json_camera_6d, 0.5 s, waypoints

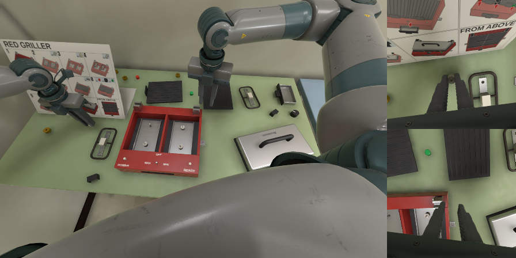R 50 -109 579, 0 49 87, 96 23 -13, 30. L -452 -27 645, 0 48 87, 100 7 -4, 16. Base. Camera 588, 0 -49 -87
{"right": {"position": [0.050, -0.109, 0.579], "rotation": [0.263, -0.841, 0.473, 0.965, 0.230, -0.127], "gripper": 0.030}, "left": {"position": [-0.452, -0.027, 0.645], "rotation": [0.078, -0.872, 0.483, 0.997, 0.067, -0.040], "gripper": 0.016}, "base": [0.000, 0.000, 0.000]}

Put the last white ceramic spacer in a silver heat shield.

{"right": {"position": [0.230, -0.174, 0.675], "rotation": [-0.069, -0.871, 0.486, 0.998, -0.056, 0.041], "gripper": 0.033}, "left": {"position": [-0.270, -0.057, 0.584], "rotation": [0.078, -0.871, 0.485, 0.997, 0.071, -0.034], "gripper": 0.009}, "base": [0.000, 0.000, 0.000]}
